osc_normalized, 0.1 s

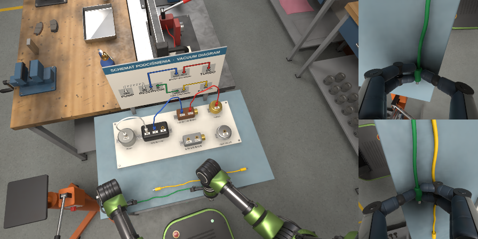R 340 -90 3, 18 -10 -98, 98 -10 19, 8, tips 0 -13 130, 12 12 131, -12 12 132. L 380 324 3, 16 7 -98, -98 11 -16, 8, tips 0 13 129, 12 -12 131, -12 -13 131. Base. Camera 255 85 1075, 39 -13 -91, -31 -95 0

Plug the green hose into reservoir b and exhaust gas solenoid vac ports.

[0.000, 0.000, 0.000, 0.000, 0.000, 0.000, 1.00, 0.000, 0.055, -0.045, 0.000, -0.043, -0.027, 0.000, -0.043, -0.027, 0.000, 0.000, 0.000, 0.000, 0.000, 0.000, 1.00, 0.000, -0.052, -0.045, 0.000, 0.042, -0.027, 0.000, 0.043, -0.027, 0.000, 0.000, 0.000]
